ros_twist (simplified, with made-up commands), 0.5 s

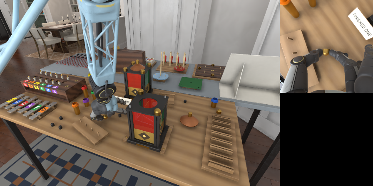R 627 -9 36, 36 29 -89, 69 -72 4, 18, tips 0 -23 176, 30 119 162, 0 18 178, -30 116 165. Base. Camera 99 -362 541, 81 25 -53, 27 -96 -4

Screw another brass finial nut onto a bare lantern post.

twist: {linear: {x: 0.002, y: 0.002, z: 0.005}, angular: {x: -0.18, y: 0.17, z: -0.05}}
gripper: {position: 0.003}
thumb: {thumb_x: 0.000, thumb_y: 0.000, thumb_z: 0.000}
index: {index_x: 0.000, index_y: 0.000, index_z: 0.000}
middle: {middle_x: 0.000, middle_y: 0.000, middle_z: 0.000}
ring: {ring_x: 0.000, ring_y: 0.000, ring_z: 0.000}
cmd_vel: {linear: {x: 0.000, y: 0.000}, angular: {z: 0.000}}
